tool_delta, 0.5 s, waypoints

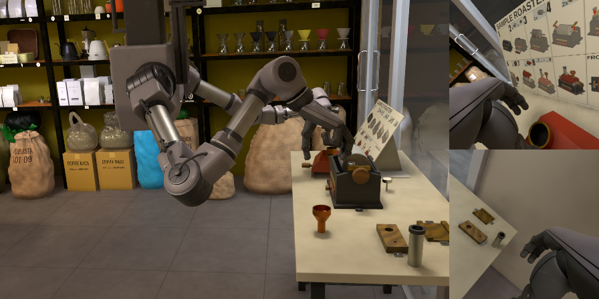R 226 313 1024, 0 100 0, 100 0 -4, 67, tips 15 6 124, 24 87 125, 5 88 126, -11 40 66, -27 38 59. L 457 516 1929, 0 100 0, -63 0 -78, 60, tips 15 -9 125, 24 -84 126, 5 -84 125, -11 -40 66, -27 -38 60. Base. Camera 662, -1 27 96, 100 5 0

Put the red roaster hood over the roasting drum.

R500500500500500500499t500500500i500500500m500501500r500500500l500500500 L500501549500500500501t500500500i500500500m500500500r500500500l500500500 B500500500
